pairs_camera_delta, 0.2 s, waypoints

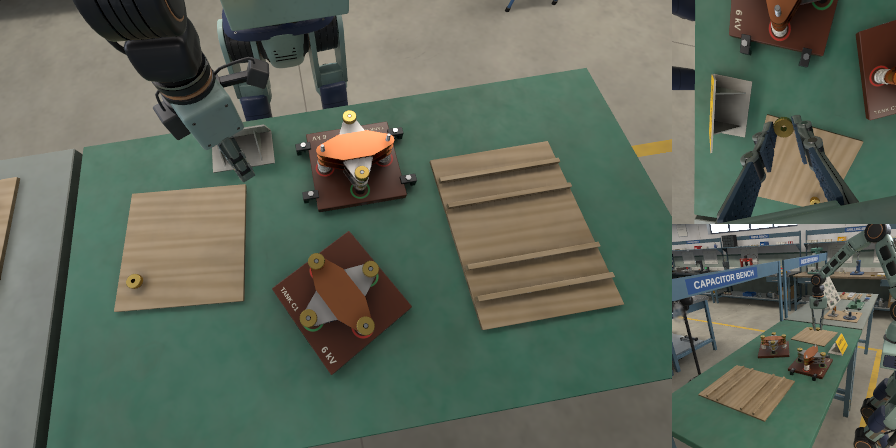R -167 -104 522, 2 32 95, 59 76 -27, 26. Base. Camera 602, -3 -33 -94

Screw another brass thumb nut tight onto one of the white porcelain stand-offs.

position x=+52 y=-16 z=+3 rotation rx=-0.2 ry=-6.2 rz=-19.0 grip=-26 | base forward=+0 left=+0 turn_left=+0.0
